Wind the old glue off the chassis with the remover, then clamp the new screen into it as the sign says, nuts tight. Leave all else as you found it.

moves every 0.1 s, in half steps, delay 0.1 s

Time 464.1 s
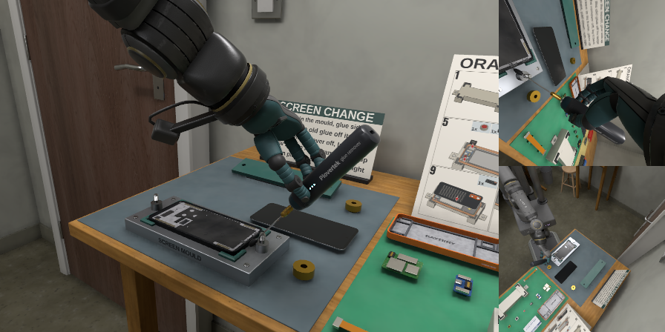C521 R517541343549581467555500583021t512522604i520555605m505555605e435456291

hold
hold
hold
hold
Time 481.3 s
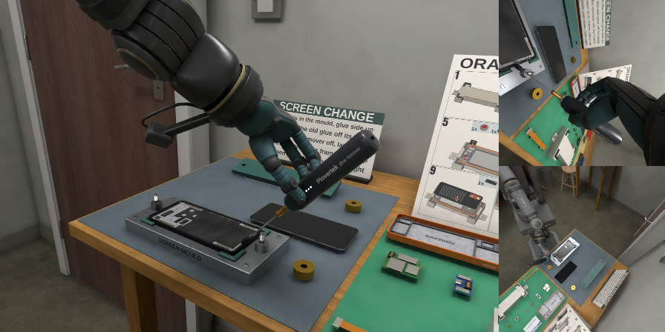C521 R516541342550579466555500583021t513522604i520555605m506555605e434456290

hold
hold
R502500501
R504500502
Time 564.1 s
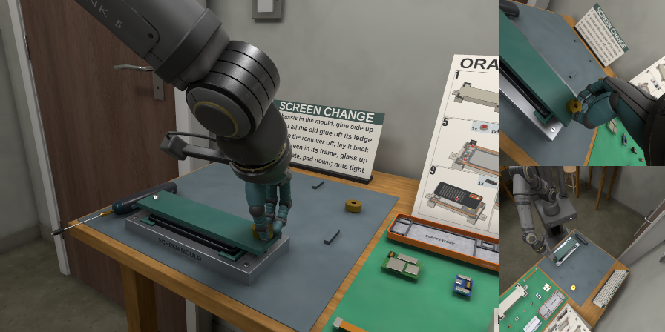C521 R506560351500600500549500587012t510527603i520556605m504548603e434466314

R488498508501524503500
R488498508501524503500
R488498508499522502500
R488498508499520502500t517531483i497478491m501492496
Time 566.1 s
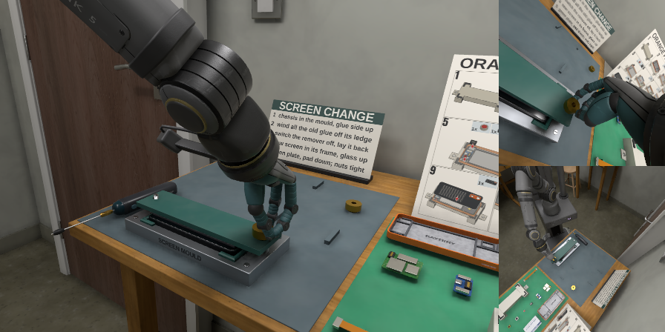C521 R507559350501600500569499573001t507534602i526555606m504541601e431464316

Rt501496499i501501499m497504500
Rt502496499i501502499m498505501
Rt502496500i500502500m498505501
Rt502494501i499503500m499507502
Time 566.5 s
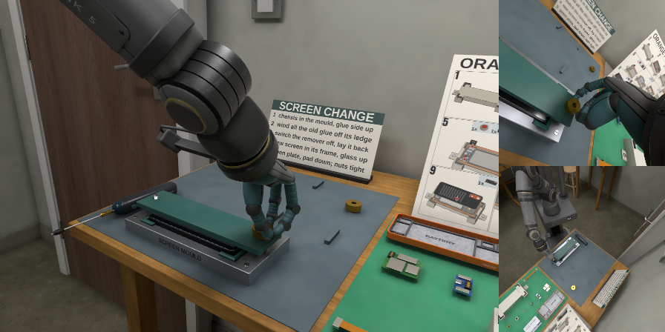C521 R506559350501600500568500573008t506530601i526557606m502543601e431464316

Rt505487503i496507500m499514503
Rt507483503m501516503
Rt505487503i497504500m503513503
Rt502495501i497501499m503508501
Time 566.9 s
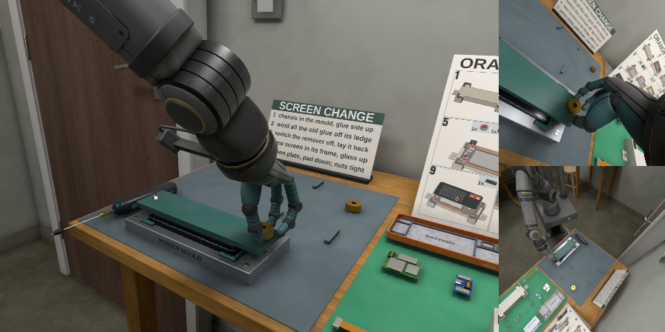C521 R506560350501600500568500573028t511519603i523563606m500556604e431464316

Ri498500500m503504501
Rt500502500m502502500
R496500505499486502500i499500500m502500500
R489500510499472502500
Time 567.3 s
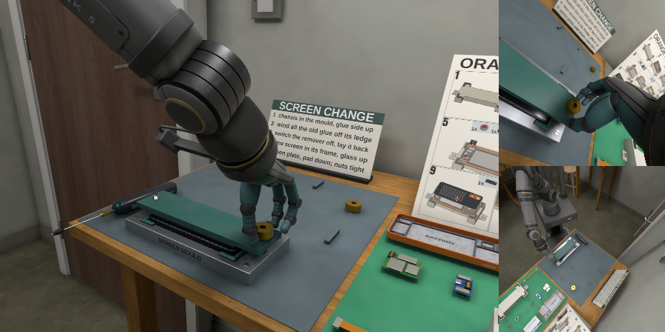C521 R506560350501600500568500573038t513514604i521564606m504564605e431464316

R488500512501460503500
R492498508502456501500
R497498501500456500500
R500500500500456500500
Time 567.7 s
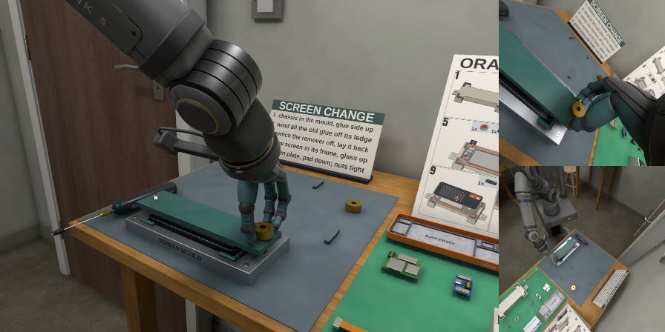C521 R504559352500600500553500585037t513514604i520564605m505564605e433465315

R500500500500456500500
R500500500500456500500
R500500500500456500500
R500500500500456500500
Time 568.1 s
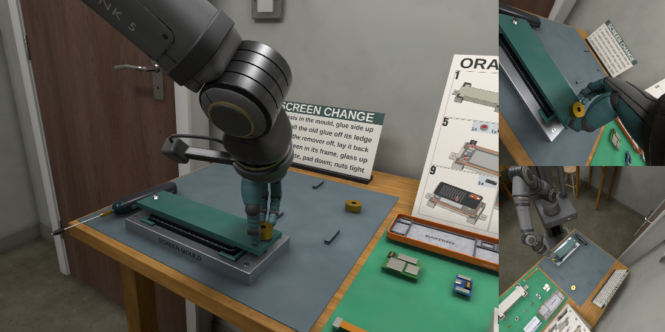C521 R504559352500600500528500596037t513514604i520564605m505564605e437468313

R500500500500456500500
R500500500499456502500
R500500500499456502500
R500500500500456500500
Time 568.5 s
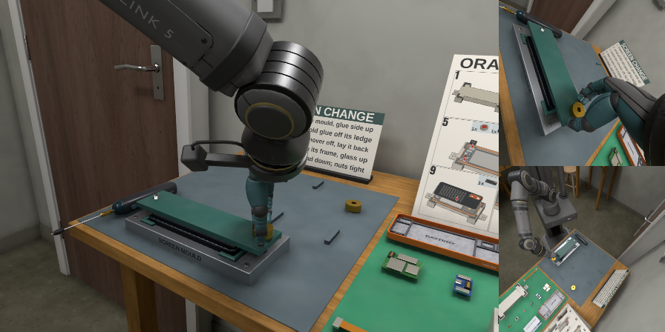C521 R504559352500600500501500600037t513514604i520564605m505564605e441472312

R500500500500468500500
R500500500
hold
hold
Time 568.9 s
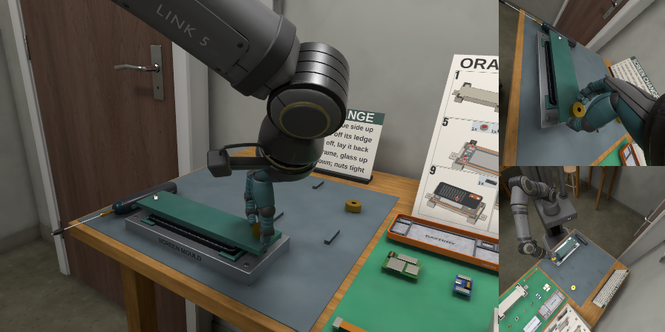C521 R504560352500600500481500598037t513514604i520564605m505564605e445476312

hold
hold
hold
R499500502
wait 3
R503498499
R503498497502498501500t500503500i500497500m500497500
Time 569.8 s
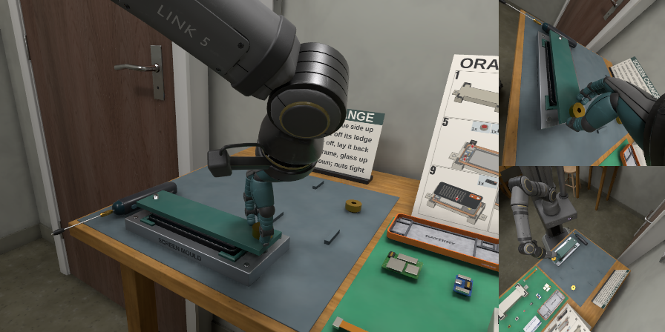C521 R504560352500600500481500598037t513514604i520564605m505564605e445476312

Rt500505500i500495500m500495500
R503500499m500495500
Rt500504500i500495500m500495500
Rt500504500i500495500m500495500
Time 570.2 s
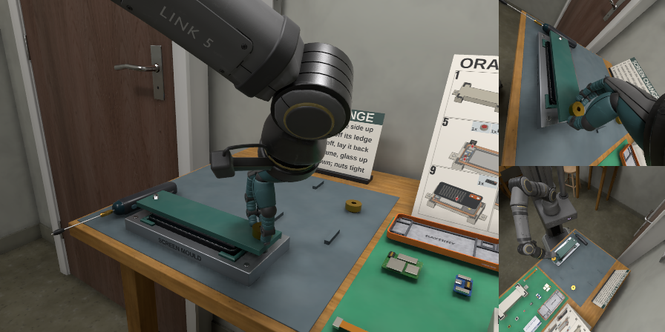C521 R504559352500600500480500598029t513518604i520560605m505560605e445476312

Ri500495500m500495500
Rt500504500i500495500m500499500
Rt500505499i500497499m500497499
Rt502519494i499491497m500490496
Rt503531487i498485494m499484492
Rt504534484i497483493m499482491
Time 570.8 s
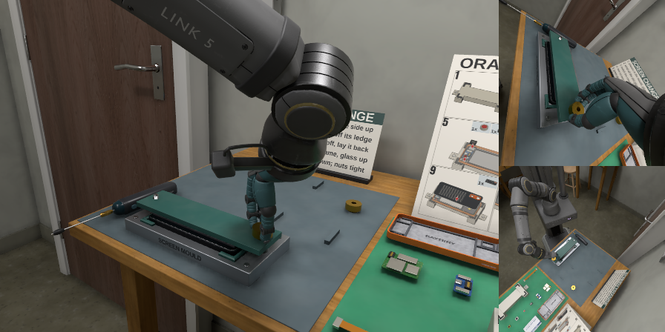C521 R504560352499600500480500598020t513522604i521555605m506556605e445476312

Rt504534484i497482493m499481491
R500498500501502498500
R500498500500510500500
R498498499500520500500
R497498501500526500500
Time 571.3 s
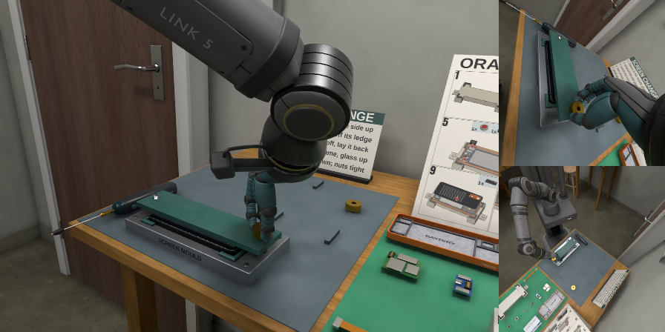C521 R505560352500600501482499598018t513524604i522553605m506555605e445476312

R500498500500528500500
R500498500500528500500
R500498500500530500500t508534483
R500498500500530500500
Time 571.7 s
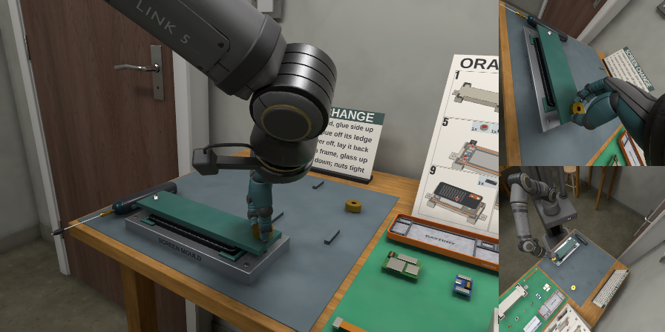C521 R504560352500600500497500600018t510524604i522552604m507555605e442473312

R500500500500530500500
R500500500500528500500
R500498500500528500500t509534483
R500498500500528500500
